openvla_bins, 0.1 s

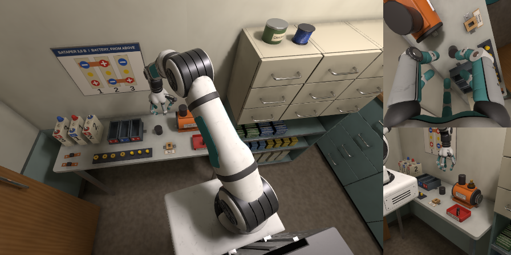R -173 -108 982, 1 57 82, -98 16 -10, 61, tips 0 -39 146, 37 -12 147, 23 31 147, -23 31 147, -37 -12 147. Camera 1777, 0 -57 -82

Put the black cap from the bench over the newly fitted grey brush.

116 138 137 128 128 128 99 128 128 128 128 128 128 128 128 128 128 128 128 128 128 128
